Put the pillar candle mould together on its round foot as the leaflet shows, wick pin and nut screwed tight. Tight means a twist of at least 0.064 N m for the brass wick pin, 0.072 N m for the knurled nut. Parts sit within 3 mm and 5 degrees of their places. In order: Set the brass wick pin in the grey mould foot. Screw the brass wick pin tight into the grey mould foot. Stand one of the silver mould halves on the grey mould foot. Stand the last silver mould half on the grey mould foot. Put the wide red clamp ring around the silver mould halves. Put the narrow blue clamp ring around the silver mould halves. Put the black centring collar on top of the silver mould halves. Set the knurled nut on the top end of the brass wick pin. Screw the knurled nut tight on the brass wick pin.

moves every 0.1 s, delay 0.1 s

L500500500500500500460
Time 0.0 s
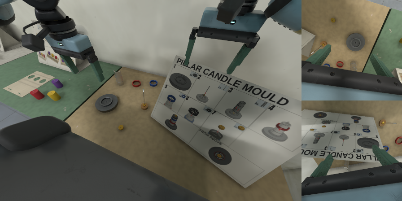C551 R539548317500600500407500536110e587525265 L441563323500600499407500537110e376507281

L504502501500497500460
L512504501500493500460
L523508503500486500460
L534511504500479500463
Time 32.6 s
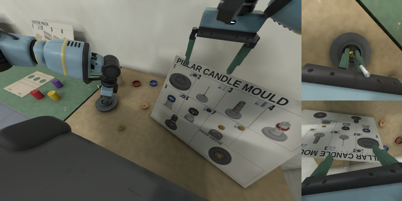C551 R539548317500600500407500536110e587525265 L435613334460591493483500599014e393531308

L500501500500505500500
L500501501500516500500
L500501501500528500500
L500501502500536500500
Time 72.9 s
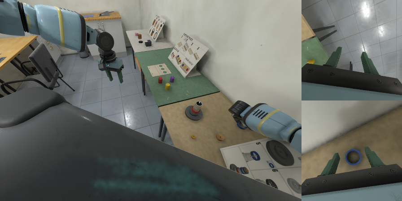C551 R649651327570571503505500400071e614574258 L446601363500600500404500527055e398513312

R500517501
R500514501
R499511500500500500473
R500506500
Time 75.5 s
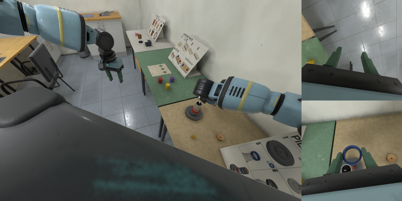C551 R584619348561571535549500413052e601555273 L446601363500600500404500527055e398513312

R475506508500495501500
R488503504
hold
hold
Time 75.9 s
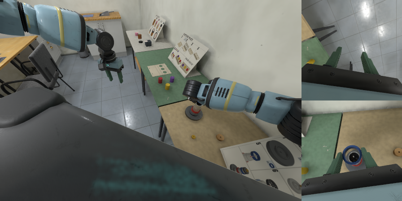C551 R575622351559571538554500416052e594558277 L446601363500600500404500527055e398513312

hold
R501505499
R501511499
R501515500
R500516500
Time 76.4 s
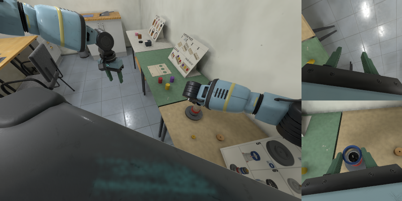C551 R575624350559571538554500416052e594560277 L446601363500600500404500527055e398513312

R500514500
R500510500
R500508500
R500510499
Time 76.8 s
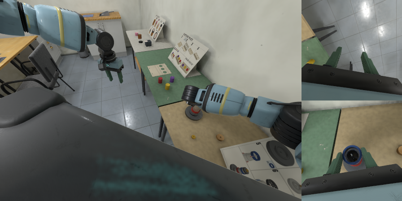C551 R575629350559571538554500416052e592563277 L446601363500600500404500527055e398513312

R500514500
R500515500
R500514500
R500511500
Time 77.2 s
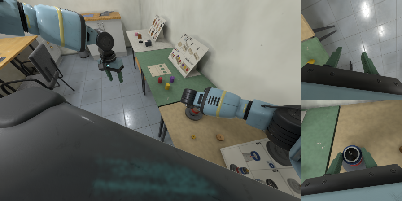C551 R575635350559571538554500416052e591566277 L446601363500600500404500527055e398513312

R500506500
hold
R500503500500500500500
hold
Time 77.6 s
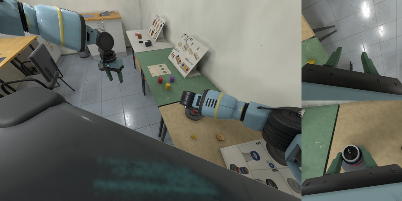C551 R575637351559571538554500416052e590568277 L446601363500600500404500527055e398513312

R500503500500500500515
R500502500
hold
hold
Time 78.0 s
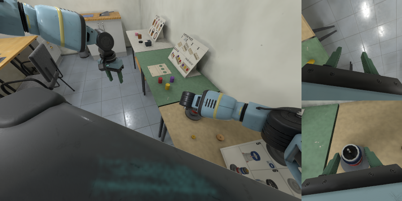C551 R575638350560571538554500416067e590568277 L446601363500600500404500527055e398513312

hold
hold
hold
R494492496
R487484491500500501505
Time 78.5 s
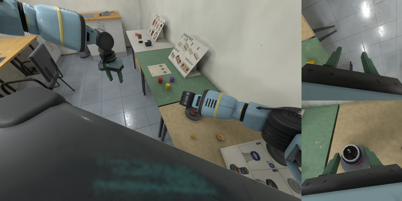C551 R575638350559571538554500416067e590568277 L446601363500600500404500527055e398513312

R482475487e503483502
R484470482500500500500
R502467475500498499497
R523467469499497500500
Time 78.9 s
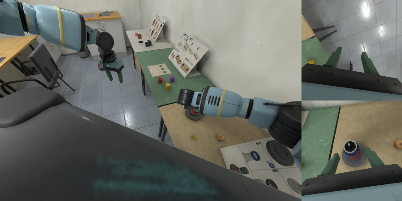C551 R569628345559571539554501416072e592562278 L446601363500600500404500527055e398513312

R536467466499497500500
R540466465500497500500
R541466464500497500500e545474459
R541466464499497500500e542474454
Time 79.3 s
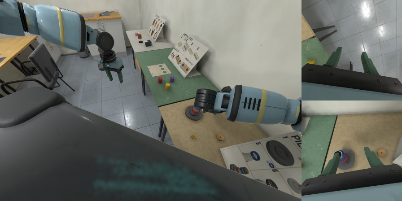C551 R581613331557571542559500419069e611552266 L446601363500600500404500527055e398513312

R541467465499496500500e539477449
R542467464500496500500e536480443
R541467464500497500500
R540466464499497500500
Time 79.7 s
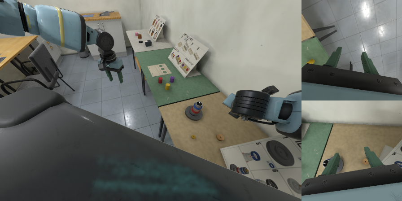C551 R600599316554571545564500423069e629541244 L446601363500600500404500527055e398513312

R541469463499496500500
R542473462500496500500
R543478460500496500500
R544483458500496500500
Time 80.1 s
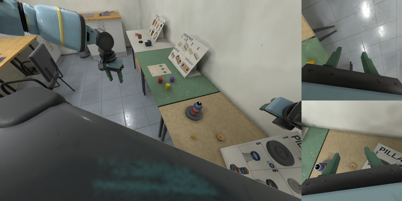C551 R618585300551571548568500427069e639539214 L446601363500600500404500527055e398513312

R544488457500497500500
R544493456500497499500
R543499455500496499500
R543504454500496500500e475528437
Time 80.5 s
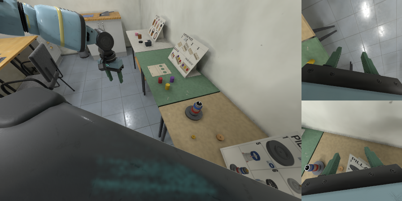C551 R637580282549571551572500431069e637548182 L446601363500600500404500527055e398513312

R542509453500496500500e470530443
R542512454500496500500e469527453
R541512454500496499500e469520460
R541515454500496499500e471516468
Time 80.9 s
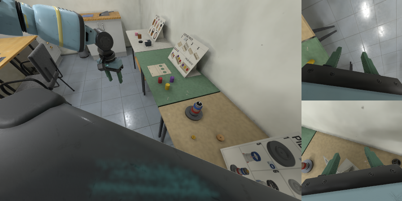C551 R655583262545571554576501435069e626559157 L446601362500600500404500527055e398513311

R541517454500497500500e474512474
R540517454500497500500e478510480
R539521455500496499500e482508485
R536529457499496499500e486509490
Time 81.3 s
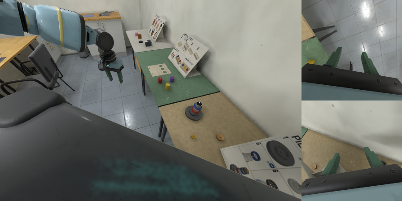C551 R674590242542571556580501440069e614565145 L446601362500600500404500527055e398513312

R532538461499496500500e490509494
R527543467500495500500e494511498
R522550472500496499500e496513501
R517557476499496499500e497517504
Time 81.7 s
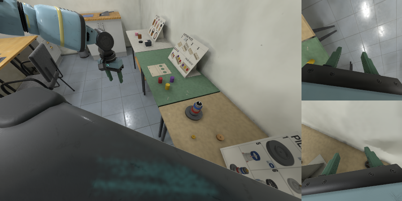C551 R688605226538571559584501445069e610570142 L446601363500600500404500527055e398513312

R512559481499496500500e500520508
R509559485500496500500e502522511
R507559485500496500500e501525514
R507555486499497499500e501529517
